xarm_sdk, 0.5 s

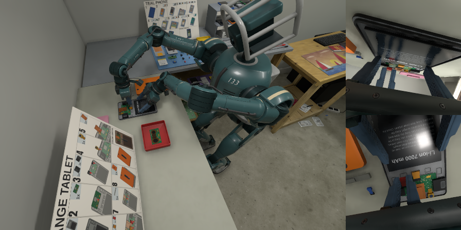R 548 -203 883, -1 0 -100, 17 99 0, 12. L 497 -167 873, 74 -12 -66, 15 99 0, 86. Base. Camera 562 432 1516, -24 -56 -79, -91 41 -1
right.set_servo_cartesian([547.5, -203.3, 882.6, -179.8, -0.5, 170.4])
right.set_gripper_position(93)
left.set_servo_cartesian([497.2, -167.5, 873.3, 179.9, 48.4, 171.1])
left.set_gripper_position(668)
base.move(0.0, 0.0, 0.0)

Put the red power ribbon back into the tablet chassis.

right.set_servo_cartesian([548.3, -202.5, 872.1, -179.9, -0.6, 170.4])
right.set_gripper_position(0)
left.set_servo_cartesian([496.6, -167.0, 865.5, 179.2, 47.4, 170.4])
base.move(0.1, 0.0, 0.0)
